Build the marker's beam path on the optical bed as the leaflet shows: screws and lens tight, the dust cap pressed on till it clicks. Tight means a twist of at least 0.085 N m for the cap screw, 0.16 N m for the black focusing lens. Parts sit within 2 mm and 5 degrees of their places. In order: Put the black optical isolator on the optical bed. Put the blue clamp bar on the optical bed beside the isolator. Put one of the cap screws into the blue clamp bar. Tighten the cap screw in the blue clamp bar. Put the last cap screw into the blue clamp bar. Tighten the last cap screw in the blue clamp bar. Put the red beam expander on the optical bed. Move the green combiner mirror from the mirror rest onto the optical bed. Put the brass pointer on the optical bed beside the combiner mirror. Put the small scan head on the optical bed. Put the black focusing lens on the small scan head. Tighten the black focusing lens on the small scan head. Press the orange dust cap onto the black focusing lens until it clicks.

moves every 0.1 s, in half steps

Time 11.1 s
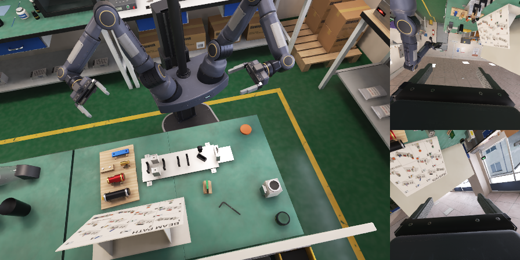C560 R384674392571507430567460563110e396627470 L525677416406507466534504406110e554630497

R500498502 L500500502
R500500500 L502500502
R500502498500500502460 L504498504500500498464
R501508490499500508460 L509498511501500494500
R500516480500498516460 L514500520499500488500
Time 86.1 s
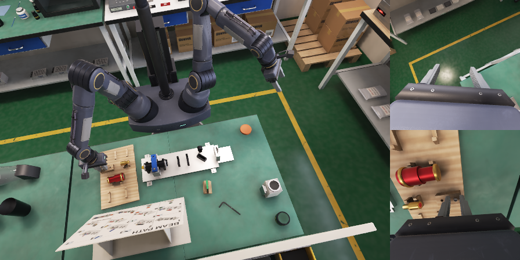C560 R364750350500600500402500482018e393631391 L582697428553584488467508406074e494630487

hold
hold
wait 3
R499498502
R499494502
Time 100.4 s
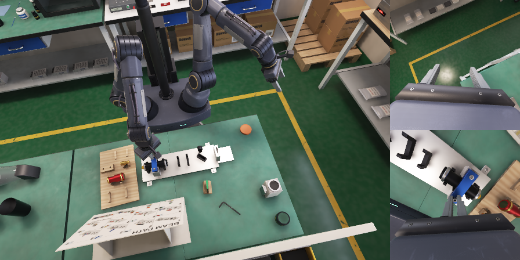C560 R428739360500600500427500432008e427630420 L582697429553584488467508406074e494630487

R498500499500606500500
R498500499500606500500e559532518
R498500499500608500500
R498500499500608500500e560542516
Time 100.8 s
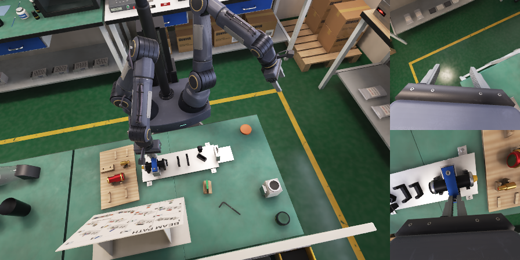C560 R428739360500600500400500506008e440636424 L582697429553584488467508406074e494630487

R496500499500606500500
R496500499500608500500
R496500501500608500500e554548510
R497500501500606500500
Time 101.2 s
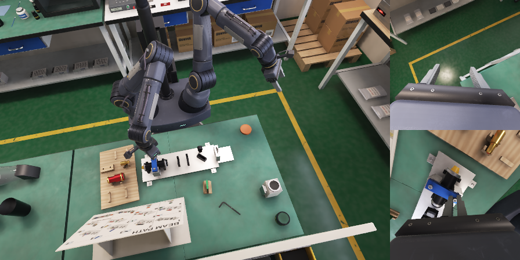C560 R428739360500600500436500577008e451646426 L582697429553584488467508406074e494630487

R497500501499606502500
R497500501500610500500e542550502
R497500501500606500500
R497500501500606500510
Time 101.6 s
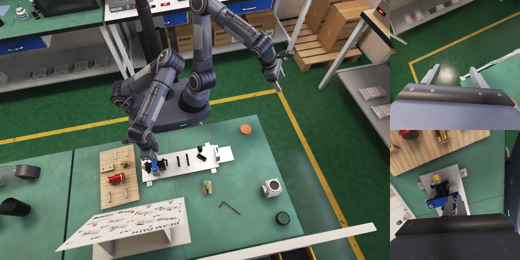C560 R428739360500600500512500599008e460656427 L582697429553584488467508406074e494630487

R498500499500606500508e530548498
R498500499500600500500
R497500501500560500500
R496500501500522500500
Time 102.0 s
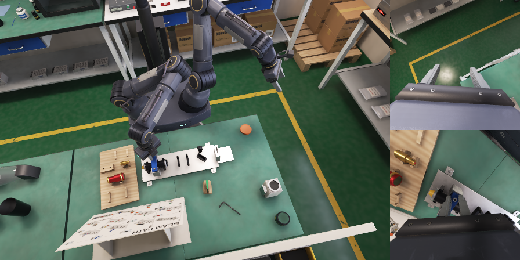C560 R429739360500600500571500571016e465664427 L582697429553584488467508406074e494630487

hold
R497500501
hold
hold
R497500501500454500500e491486501
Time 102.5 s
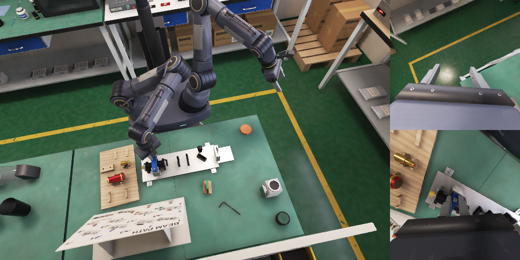C560 R428739360500600500569500572016e465664427 L582697429553584488467508406074e494630487

R497500501500410500500
R497500501500394500500e472456501
R497500501500392500500
R497500501500392500500e466454499
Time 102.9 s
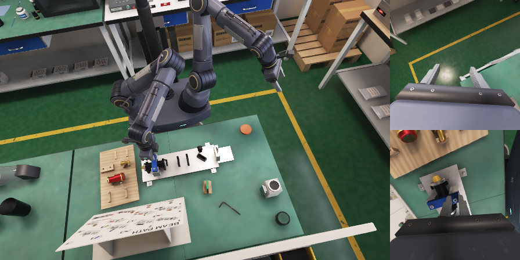C560 R428739360500600500496500600016e460655427 L582697429553584488467508406074e494630487

R497500501500392500500
R497500501500394500500e461456495
R497500501500394500500
R498500499500394500500e456458493
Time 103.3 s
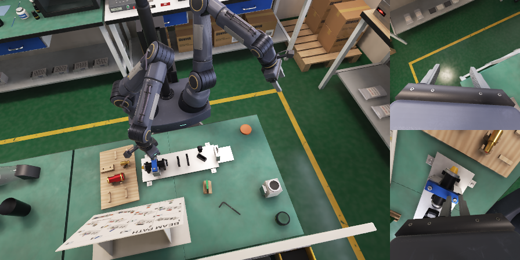C560 R428739360500600500425500566016e451645426 L582697429553584488467508406074e494630487

R498500499500394500500
R498500499500390500500
R497500501500392500500e448462486
R498500499500392500500
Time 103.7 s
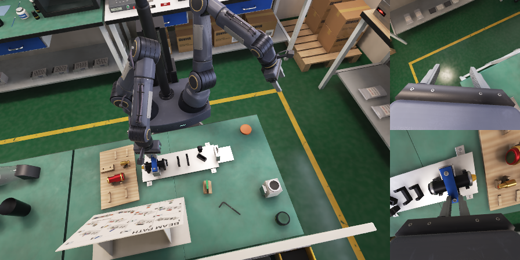C560 R428739360500600500400500491016e439636424 L582697429553584488467508406074e494630487

R497500501500392500500
R498500499500392500500e443470481
R497500501500394500500
R499500502500394500500e448478480
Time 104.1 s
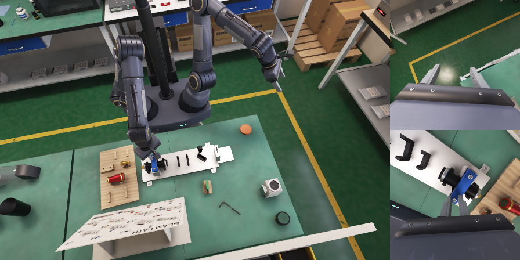C560 R428739360500600500439500421016e426629419 L582697429553584488467508406074e494630487

R497500501500394500500
R498500499500392500500e448484478
R497498501500394500500
R499498502500394500500e453490482
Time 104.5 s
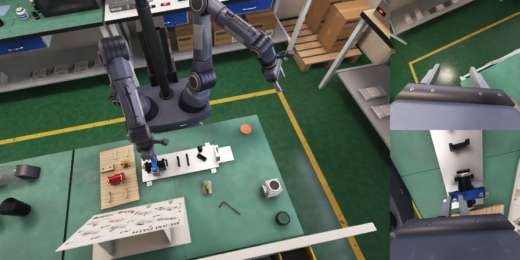C560 R428739360500600500516500401016e415626415 L582697429553584488467508406074e494630487

R500500500500396500500
R498500499500394500500
R497498501500394500500e458496481
R497498501500392500500
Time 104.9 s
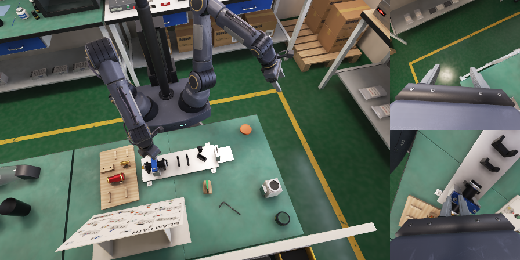C560 R428739360499600500583500444016e405625410 L582697429553584488467508406074e494630487

R499500502500392500484e465500484
R497500501501394498500
R497498501501400498500
R497498501500438500500
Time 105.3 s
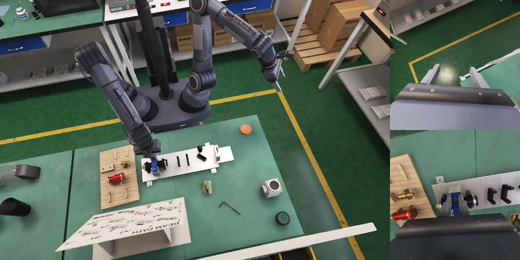C560 R428739360500600500599500515012e397625406 L582697428553584488467508406074e494630487

R500500500500488500500
R497500501500542500500e518498508
R497500501500586500500
R497500501500606500500
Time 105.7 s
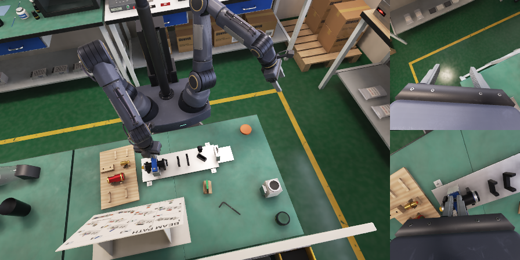C560 R428739360500600500597500476008e399625407 L582697429553584488467508406074e494630487

R497500501500610500500e540500520
R497500501500606500500
R497500501499608502500
R497500501500608500500e548504521
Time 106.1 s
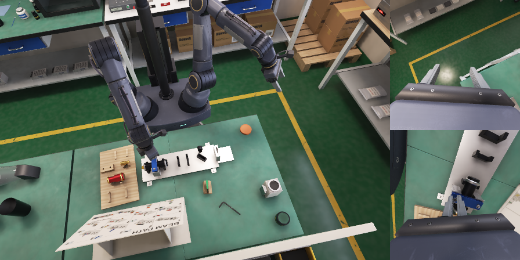C560 R428739360500600500548500412008e407625411 L582697429553584488467508406074e494630487

R497500501500606500500
R497500501500606500500
R497500501500608500500e554514523
R497500501502608501500
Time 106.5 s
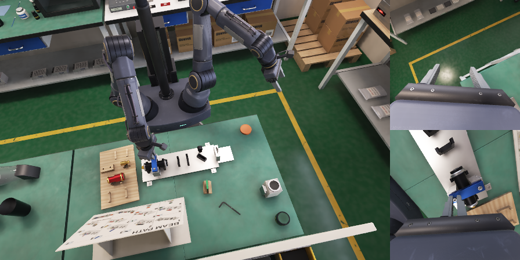C560 R428739360501600500470500405008e418626416 L582697429553584488467508406074e494630487

R498500499501606503500
R498500499499606502500e562524521
R498500499500606500500
R498500499500608500500e561530521
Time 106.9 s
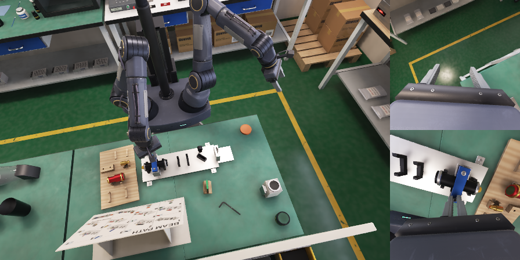C560 R428739360500600501410500456008e430631421 L582697429553584488467508406074e494630487

R498500499499608502500
R498500499499606502500e561538519
R496500499498604499500
R496500499498606499500e555542512
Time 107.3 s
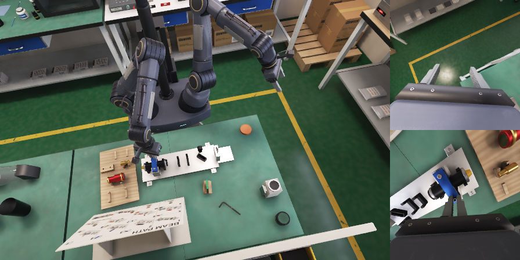C560 R429739360500600500407500536008e443639425 L582697429553584488467508406074e494630487

R496500499499606502500
R496500499499604502500
R496500499500604500500e546548507
R496500499500608500500
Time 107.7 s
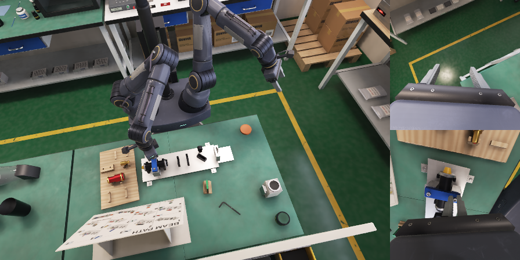C560 R429739360500600500453500588008e454649427 L582697429553584488467508406074e494630487

R496500499499606502500
R496500501499606502500e539548503
R496500501500606500510
R496500501500606500508e532548500
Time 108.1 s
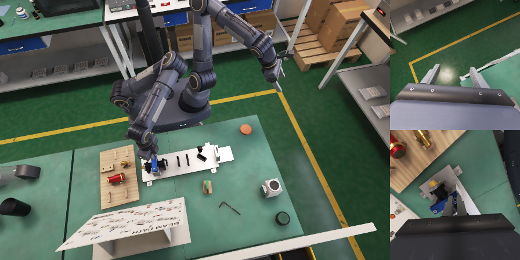C560 R429739360500600500532500595008e462659427 L582697429553584488467508406074e494630487

R496500501499600502500
R496500501499560502500
R497500501500522500500
R497502501
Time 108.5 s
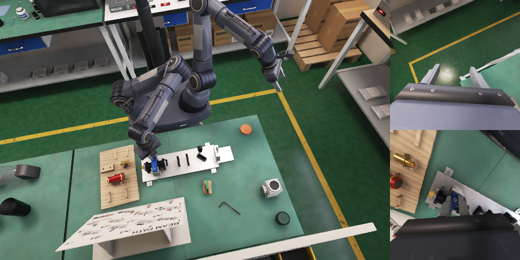C560 R428739360500600500572500569016e465665427 L582697429553584488467508406074e494630487

hold
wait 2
R497500501500454500500e493486502
R497500501500408500500
R497500501500394500500
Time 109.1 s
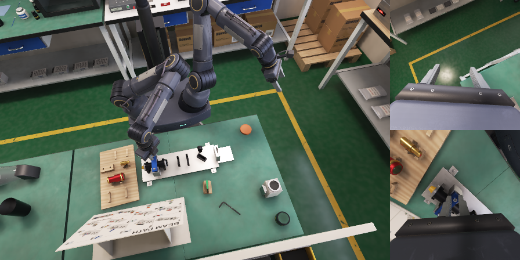C560 R428739360500600500553500584016e463661427 L582697429553584488467508406074e494630487

R497500501500394500500e470456500
R498500499500394500500
R500500500500392500500
R499500502500392500500e461456497
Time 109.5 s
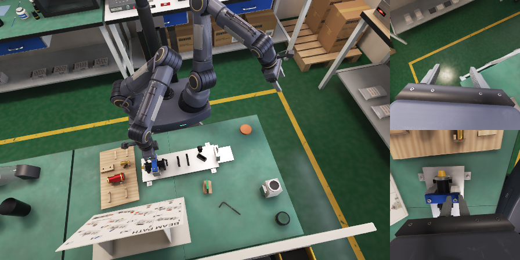C560 R428739360500600500467500594016e456650427 L582697429553584488467508406074e494630487

R497500501500392500500
R497500501500394500500e456458493
R498500499500392500500
R497500501500394500500
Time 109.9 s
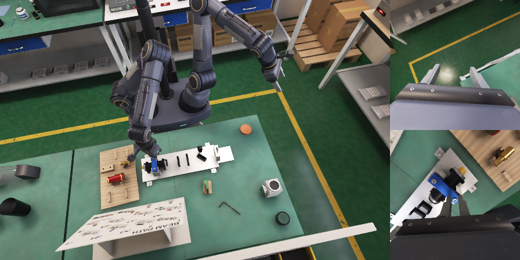C560 R428739360500600500408500540016e446641425 L582697429553584488467508406074e494630487

R498500499500392500500e448462486
R497500501500392500500
R498500499500394500500e446468484
R497500501500394500500
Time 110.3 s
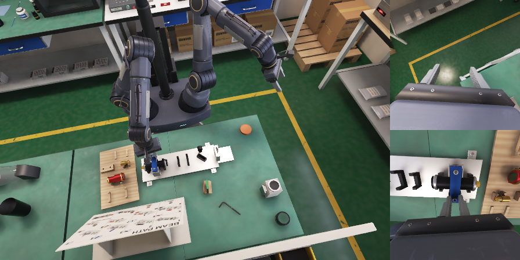C560 R428739360500600500408500460016e433633422 L582697429553584488467508406074e494630487

R497500501500394500500e445474481
R497500501500392500500
R500500500500392500500e448480478
R500500500500394500500
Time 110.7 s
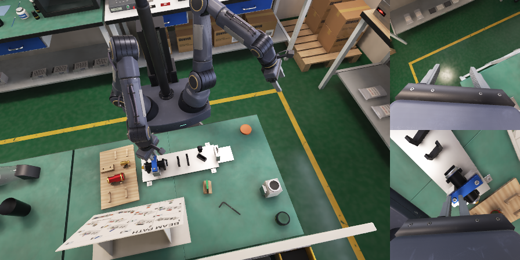C560 R428739360500600500456500410016e421627417 L582697429553584488467508406074e494630487

R497498501500394500500e450488479
R497500501500394500500
R497500501500392500500
R498498499500392500500e456494481
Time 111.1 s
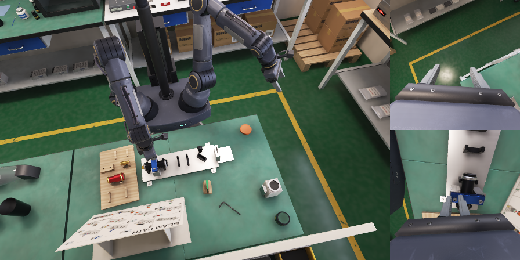C560 R428739360500600500545500411016e410625412 L582697429553584488467508406074e494630487

R499498502500394500500
R499498502501394498500
R497500501501394498484e466500482
R498500499500394500500
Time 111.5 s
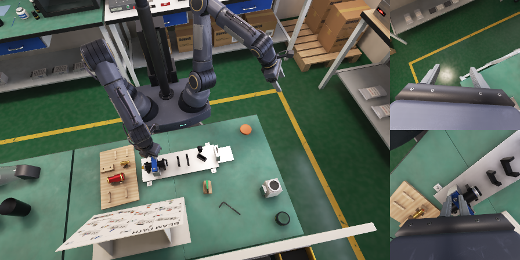C560 R428739360500600500596500472016e401625408 L582697429553584488467508406074e494630487

R499498502500402500500
R499498502500436500500
R497498501500486500500
R497500501500544500500
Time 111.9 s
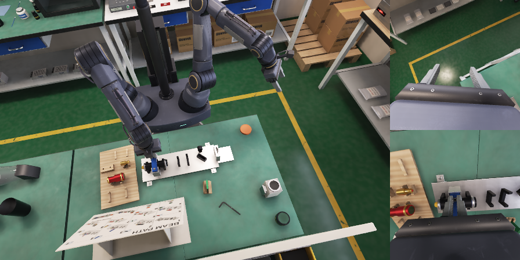C560 R429739360500600500598500517008e397625406 L582697428553584488467508406074e494630487

R497500501500588500500e528498516
R497500501500606500500
R497500501500606500500e537500521
R497500501500608500500
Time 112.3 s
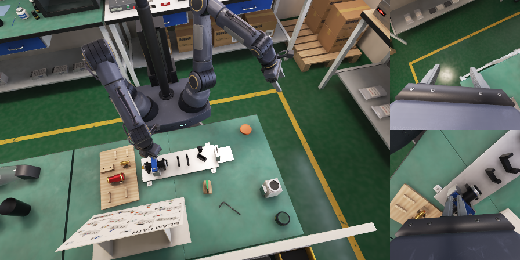C560 R428739360500600500585500448008e404625409 L582697429553584488467508406074e494630487

R497500501500608500500
R497500501499608502500e547504523
R497500501499606502500
R497500501500608500500e554508523
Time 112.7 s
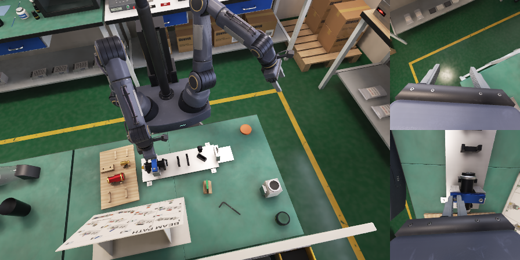C560 R428739360500600500520500402008e413626414 L582697429553584488467508406074e494630487

R497500501500606500500
R498500499500608500500
R498500499500608500500e560520523
R498500499499608502500
